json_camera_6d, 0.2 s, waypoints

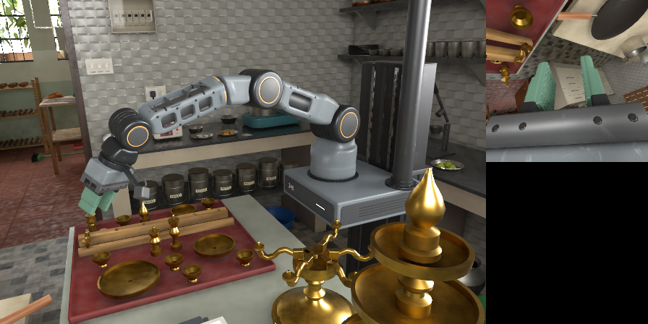R -324 92 825, -47 86 21, -31 6 -95, 34. Base. Camera 528, -3 -95 -31
{"arm": {"position": [-0.324, 0.092, 0.825], "rotation": [0.824, 0.515, -0.237, -0.309, 0.058, -0.949], "gripper": 0.034}, "base": [0.000, 0.000, 0.000]}

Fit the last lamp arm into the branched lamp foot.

{"arm": {"position": [-0.367, 0.083, 0.870], "rotation": [0.857, 0.511, 0.066, -0.045, 0.202, -0.978], "gripper": 0.034}, "base": [0.000, 0.000, 0.000]}
